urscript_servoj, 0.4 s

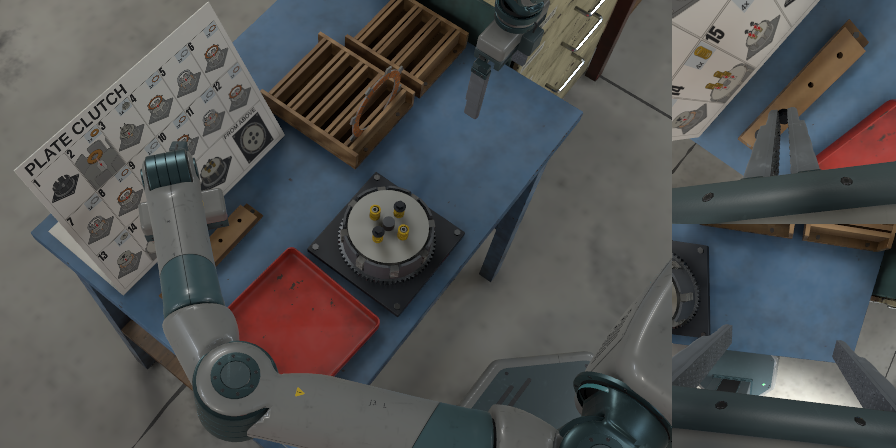R joints 116 49 -102 118 -72 89 -113, 511 -244 979, 0 0 -100, 0 -100 0, 128. L joints 94 32 -99 69 -84 84 -1, 743 264 835, 0 0 -100, -62 -79 0, 11. Torso joints 592. Camera 191 574 2140, 28 -34 -90, -77 -63 0
servoj([2.0286, 0.8558, -1.7846, 2.0631, -1.2483, 1.5529, -1.9691]) # right
rq_move(0) # right
servoj([1.6366, 0.5550, -1.7322, 1.2024, -1.4737, 1.4736, -0.0256]) # left
rq_move(234) # left
set_torso([0.592])

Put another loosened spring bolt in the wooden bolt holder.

servoj([1.6363, 0.5534, -1.7323, 1.2044, -1.4735, 1.4735, -0.0213]) # left
rq_move(255) # left
